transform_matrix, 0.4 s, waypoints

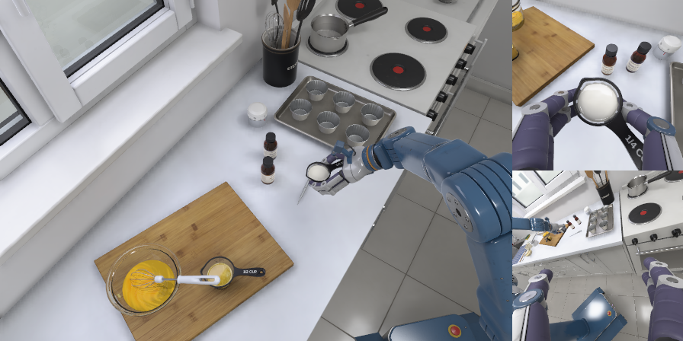R 543 -251 326, 26 78 -57, 72 -55 -42, 126, tips 0 -75 146, 12 74 147, -12 74 147. L 539 445 121, 31 61 -73, 89 -45 0, 42, tips 0 31 145, 12 -30 147, -12 -27 146. Camera 19 699 958, 56 -10 -82, -19 -98 -1
right matrix: 0.639 0.723 0.261 0.543 0.306 -0.551 0.776 -0.251 0.706 -0.416 -0.573 0.326; gripper: 0.126; thumb: 0.000 -0.075 0.146; index: 0.012 0.074 0.147; middle: -0.012 0.074 0.147
left matrix: 0.332 0.891 0.311 0.539 0.647 -0.454 0.613 0.445 0.687 -0.002 -0.727 0.121; gripper: 0.042; thumb: 0.000 0.031 0.145; index: 0.012 -0.030 0.147; middle: -0.012 -0.027 0.146

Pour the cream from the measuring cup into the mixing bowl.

right matrix: 0.639 0.723 0.262 0.543 0.306 -0.551 0.776 -0.252 0.706 -0.416 -0.574 0.326
left matrix: 0.182 0.968 0.175 0.532 0.693 -0.253 0.675 0.535 0.697 -0.001 -0.717 0.146; gripper: 0.028; thumb: 0.000 0.019 0.143; index: 0.012 -0.020 0.145; middle: -0.012 -0.019 0.144
